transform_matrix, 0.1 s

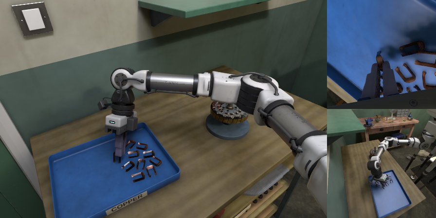R 683 317 42, -35 24 -90, 75 -50 -43, 7. Base. Camera 202 284 522, 79 -18 -58, -26 -97 -5
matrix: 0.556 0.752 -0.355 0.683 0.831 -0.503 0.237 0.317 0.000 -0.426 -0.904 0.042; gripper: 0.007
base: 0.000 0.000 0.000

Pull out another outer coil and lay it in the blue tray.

matrix: 0.556 0.751 -0.357 0.683 0.831 -0.503 0.237 0.316 -0.002 -0.428 -0.904 0.042; gripper: 0.000
